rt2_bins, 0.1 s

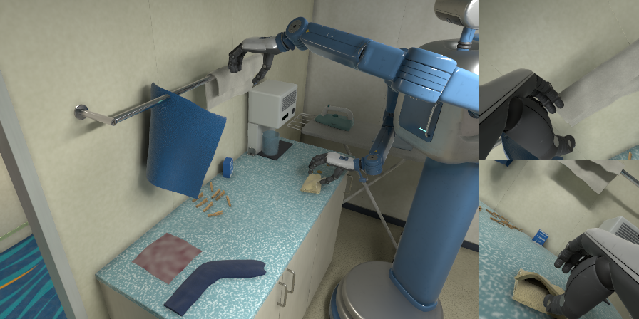R 358 -342 66, 47 -40 -79, 60 -51 62, 61, tips 21 25 177, 30 107 178, 5 107 178, -18 108 173, -40 111 155. L 763 -296 649, 28 -32 -91, -59 68 -42, 62, tips 21 -24 177, 30 -108 178, 5 -108 178, -18 -109 173, -39 -112 155. Camera 1191 947 1034, -26 -82 -51, -95 30 0

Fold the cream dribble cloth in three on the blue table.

0 125 130 138 130 133 128 143 128 128 128 128 128 128 128 128 128 128 128 128 128 128 128 128 128 128 128 128 128 139 128 128 128 128 128 128 128 128 128 128 128 128 128 128 128
